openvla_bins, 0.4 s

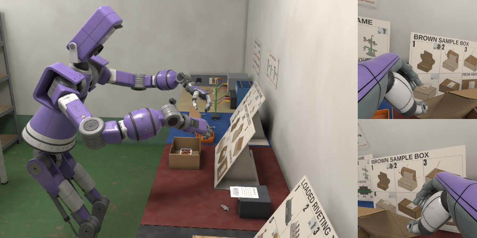R 85 55 1519, 8 41 91, 100 2 -9, 35, tips 15 22 125, 21 71 125, 4 72 125, -13 72 121. L 117 -58 1837, -6 89 -46, -100 -2 9, 34, tips 15 -22 125, 21 -72 126, 4 -71 125, -12 -71 122. Base. Camera 1586, 0 -94 -33

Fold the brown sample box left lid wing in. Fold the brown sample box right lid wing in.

129 132 137 128 128 128 68 128 133 128 128 125 128 128 125 128 128 124 128 127 137 124 128 128 127 62 128 124 128 128 133 128 128 132 128 128 132 128 128 128 128
